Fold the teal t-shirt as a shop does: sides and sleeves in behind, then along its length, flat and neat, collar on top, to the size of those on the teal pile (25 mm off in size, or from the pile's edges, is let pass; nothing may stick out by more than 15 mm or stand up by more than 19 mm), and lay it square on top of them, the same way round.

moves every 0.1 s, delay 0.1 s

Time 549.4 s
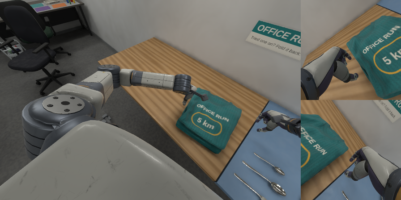C554 R633630308495600502537500593022t515521624i515572625m506543574r490541566l479540560e630548208 L554635346503600497435500424036t515489624i515418625m506457574r490460566l479461559e455589347 E539554

L501508476503493503500
L501511482
L501515488
L501517494
L500518497
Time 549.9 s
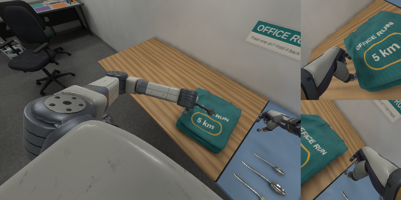C554 R633630308495600502537500593022t515521624i515572625m506543574r490541566l479540560e630548208 L554640337500600500441500419037t515489624i515418625m506457574r490460566l479461559e460594344 E539554

L500518498
L500517499e500503498
L500514500
L499512501
L498510501
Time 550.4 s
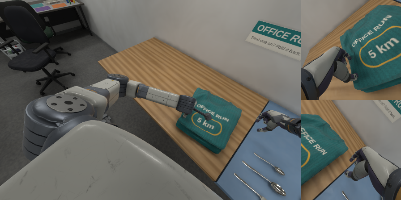C554 R633630308495600502536500593022t515521624i515572625m506543574r490541566l479540560e630548208 L554648336500600500441500420037t515489624i515418625m506457574r490460566l479461559e459597343 E539554

L498508502
L498505502
L497504502
L497502502
L497501502i500499500
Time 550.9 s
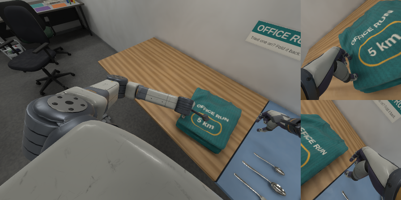C554 R633630308495600502536500593022t515521624i515572625m506543574r490541566l479540560e630548208 L553651337500600500441500420036t515489624i515418625m506457574r490460566l479461559e458597342 E539554

L498501502
L498501502t499500501
hold
L499500501
Li499500501
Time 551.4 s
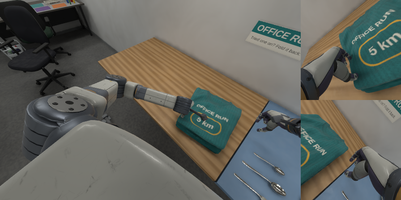C554 R633630308495600502537500593022t515521624i515572625m506543574r490541566l479540560e630548208 L552651338500600500441500420036t515488625i515417625m506457574r490460566l479461559e457597342 E539554

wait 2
Lt499498499i500503499
Lt500493499i501508499m501500498r500500498l500499499
Lt501486498i502515498m501500497r500500497l501500497
hold
Lt500492499m500500497r500500497l501499497
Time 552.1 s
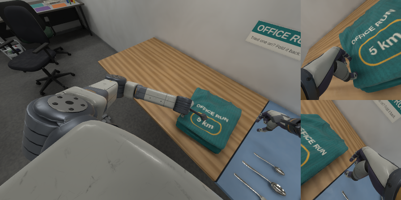C554 R633630308495600502537500593022t515521624i515572625m506543574r490541566l479540560e630548208 L552651338500600500441500420022t516479624i516428625m507457572r490460563l479461557e457597342 E539554

Lt499497500i500503500m500500497r500500497l501500498
Lt499500501i499500501m500500497l500500498
Lm500500497r500499498l500499498
Lm500500499r500499499l500499500
Lt500499500i500501500m500500501r500499501
Lm500500503r500500502l500501502
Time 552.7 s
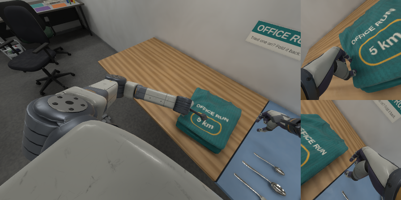C554 R633630308495600502537500593022t515521624i515572625m506543574r490541566l479540560e630548208 L552651338500600500441500420016t516475624i515432625m507457568r490459560l479460554e457597342 E539554

Lr500500503l500501502
Lt499500500m500500503l500501502
Ll500500502
L499493500r500500501
L499483501m500500501r500500501
L500477503
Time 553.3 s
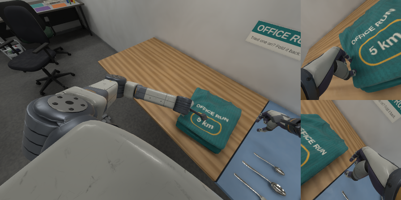C554 R633630308495600502536500593022t515521624i515572625m506543574r490541566l479540560e630548208 L552649338500600500441500420015t515475624i515432625m507457571r490459563l478461558e456596343 E539554

L501478506m500500501r500500501
L501482513499500499500t500509500i500490500m499500502r500500502l500500502
L502485520t500514500i500486500
L503489527498500498500e495487507
L504492531498500498500r500501501e495487507
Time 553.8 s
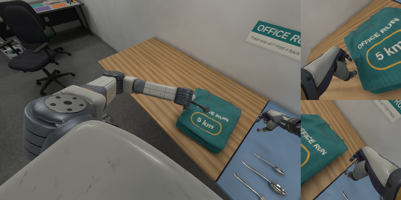C554 R633630308495600502536500593022t515521624i515572625m506543574r490541566l479540560e630548208 L552640344501600499440500420030t515484624i515422625m506457573r490459565l478461559e455591346 E539554

L504493533498500497500m500500501
L504493532498500497500
L504492533498500497500
L504492532
L505492533499500498500
